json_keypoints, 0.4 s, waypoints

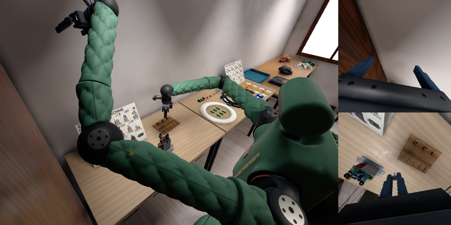R 705 -266 217, 0 0 -100, 42 -91 0, 13. L 1007 77 787, 87 18 -47, 7 -97 -24, 110. Base. Camera 297 570 950, 33 -73 -60, -89 -46 6
{"right": {"points": [705.4, -265.2, 337.1, 698.6, -250.7, 217.1, 712.3, -280.5, 217.2]}, "left": {"points": [902.8, 55.9, 843.0, 1011.4, 14.2, 771.8, 1002.3, 140.1, 802.6]}, "base": [0.0, 0.0, 0.000]}

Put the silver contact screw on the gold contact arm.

{"right": {"points": [659.6, -147.7, 351.7, 649.1, -138.0, 231.6, 670.7, -158.6, 231.8]}, "left": {"points": [903.0, 56.4, 843.2, 1011.6, 14.5, 771.9, 1002.4, 140.5, 802.6]}}
